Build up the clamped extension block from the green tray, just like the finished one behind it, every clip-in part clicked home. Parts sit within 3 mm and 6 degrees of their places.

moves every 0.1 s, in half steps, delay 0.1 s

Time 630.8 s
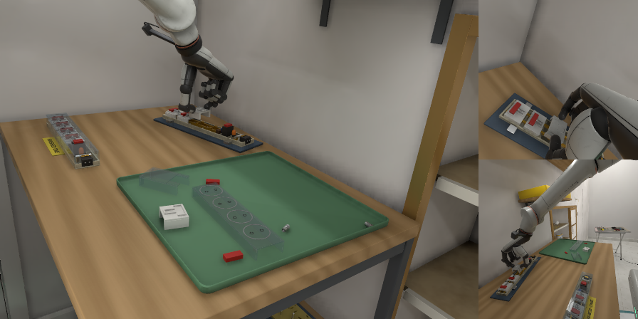C522 R478576518494600500565504576021t524538655i525596657m509564589r485561580l469560572e399466424

R500500496
hold
hold
hold
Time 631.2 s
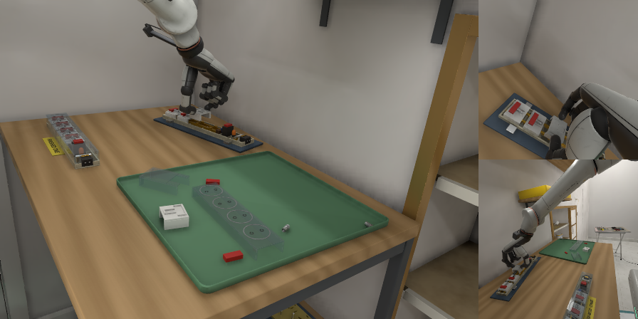C522 R478577518494600501565503576021t524538655i525596657m509564589r485561580l469560572e399466424

R499504497
R499508497
R498510496498502499500
R497510498
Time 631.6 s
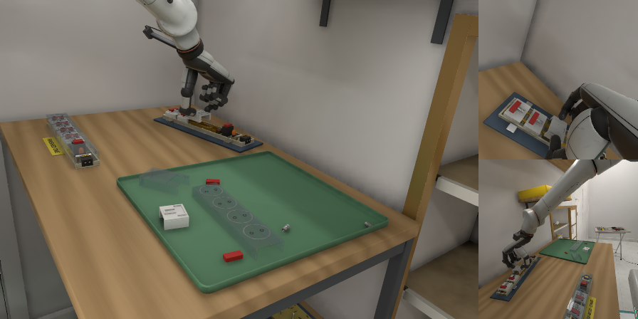C522 R478579517494600501566503575021t524538655i525596657m509564589r485561580l469560572e399466424

R498510499501500498500
R502508497
R503504495
R502502497
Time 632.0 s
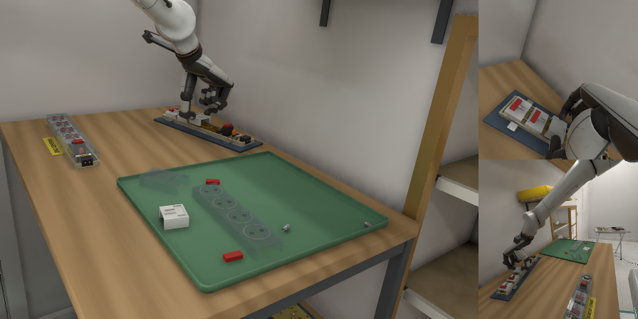C522 R478581517495600501566503575021t524538655i525596657m509564589r485561580l469560572e400467425

R501502498
R499502497
R499504497
R499506497
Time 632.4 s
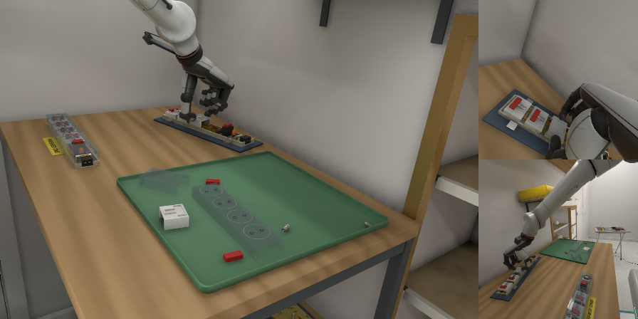C522 R479582517495600501566503575021t524538655i525596656m509564589r485561580l469560572e400467425

hold
hold
R498498499
R498496499
